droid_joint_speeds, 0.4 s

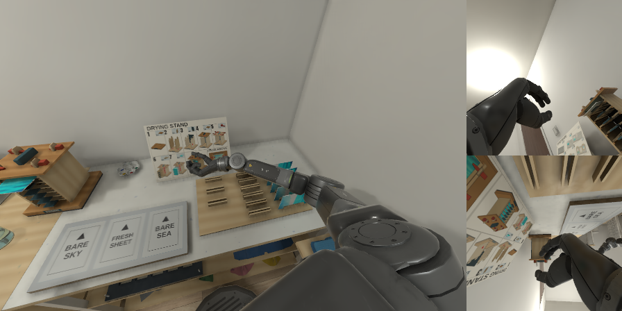R joints 39 41 -51 87 -72 23 -24, 599 -122 198, 81 51 28, -10 59 -80, 30, tips 15 24 125, 24 69 126, 7 69 125, -10 40 66, -21 39 59. L joints -5 21 33 77 -12 51 30, 437 533 204, 98 18 0, -3 15 -99, 13, tips 15 -33 124, 24 -61 126, 6 -61 125, -10 -40 66, -22 -39 60. Torso joints 393. Base. Head -29 42. Camera 64 -40 672, 65 -36 -67, -48 -88 0

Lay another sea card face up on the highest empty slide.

[-0.50, 0.06, 0.46, 0.18, 0.46, -0.19, -0.06, 0.68, 0.000, 0.000, 0.000, 0.000, 0.000, 0.000, 0.000, 0.000, 0.000, 0.000, 0.000, 0.000, 0.000, 0.000, 0.000, 0.00, 0.00, 0.00, 0.00, 0.00, 0.00, 0.00, 0.87, 0.000, 0.000, 0.000, 0.000, 0.000, 0.000, 0.000, 0.000, 0.000, 0.000, 0.000, 0.000, 0.000, 0.000, 0.000, 0.000, 0.000, 0.000, 0.000, 0.00, 0.00]
